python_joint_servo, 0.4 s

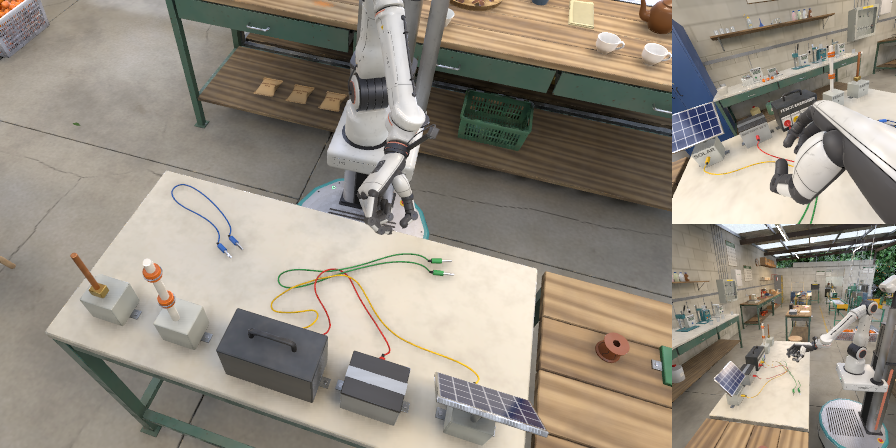R joints -27 -13 140 -112 30 170, 591 185 1046, 58 49 -65, 71 -69 11, 12, tips 24 43 155, 24 91 157, 9 62 105, -14 57 94, -30 56 84. Torso joints 459. Base. Camera 1320 202 1985, -60 -14 -79, -26 97 3
arm.servo_j([-0.464, -0.221, 2.437, -1.956, 0.521, 2.959])
arm.gripper.move(0.012)
arm.move_thumb(0.024, 0.043, 0.155)
arm.move_index(0.024, 0.091, 0.157)
arm.move_middle(0.009, 0.062, 0.105)
arm.move_ring(-0.014, 0.057, 0.094)
arm.move_little(-0.030, 0.056, 0.084)
torso.move(0.459)
base.move(0.000, 0.000, 0.000)

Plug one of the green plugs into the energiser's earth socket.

arm.servo_j([-0.385, -0.248, 2.455, -1.986, 0.190, 2.898])
arm.move_index(0.024, 0.091, 0.156)
